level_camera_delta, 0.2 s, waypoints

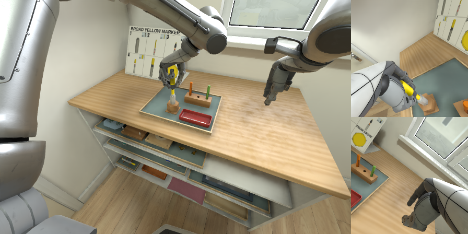R 283 233 347, 0 100 0, 39 0 92, 14, tips 15 29 134, 16 72 136, 7 47 80, -11 43 71. L -12 271 495, 0 100 0, 98 0 -22, 13, tips 16 -35 134, 26 -64 136, 7 -64 135, -11 -47 60. Base. Camera 416, 0 68 74, 100 0 0

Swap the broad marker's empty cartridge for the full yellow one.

R499500500502500500499t500500500i500500500m500500499r500500499 L500502500500501500488t494484495i498509497m500505498r500500500 B500500500
